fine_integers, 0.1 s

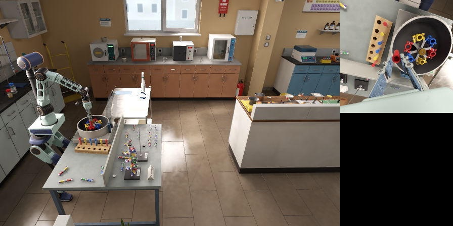R 432 -20 283, 2 -1 -100, -50 86 -1, 28. Base. Camera 1115 -1753 1351, 4 86 -51, 100 -4 1
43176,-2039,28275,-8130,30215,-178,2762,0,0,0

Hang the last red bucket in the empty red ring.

40949,2097,27467,-8142,30261,-47,2200,8,2,0
